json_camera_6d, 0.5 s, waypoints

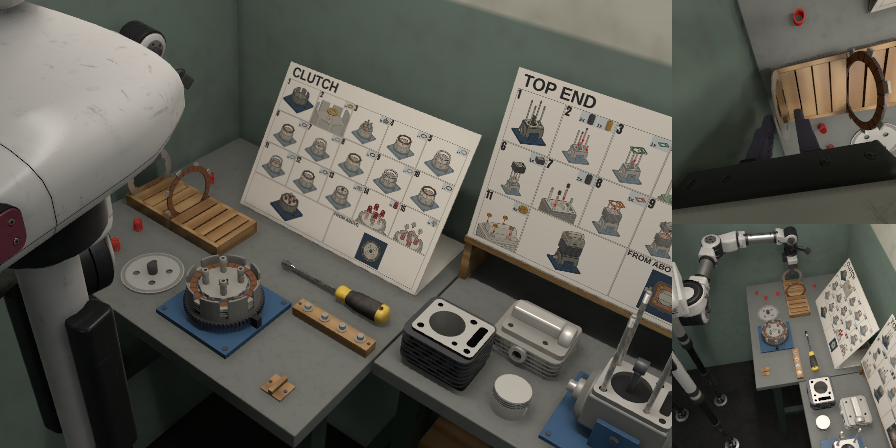R -365 -143 1388, -11 77 62, 79 45 -42, 28. Base. Camera 1643, 6 -80 -59
{"arm": {"position": [-0.365, -0.143, 1.388], "rotation": [0.606, -0.445, 0.660, 0.788, 0.453, -0.418], "gripper": 0.028}, "base": [0.000, 0.000, 0.000]}

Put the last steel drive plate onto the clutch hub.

{"arm": {"position": [-0.365, -0.143, 1.388], "rotation": [0.606, -0.445, 0.660, 0.788, 0.453, -0.417], "gripper": 0.000}, "base": [0.000, 0.000, 0.000]}
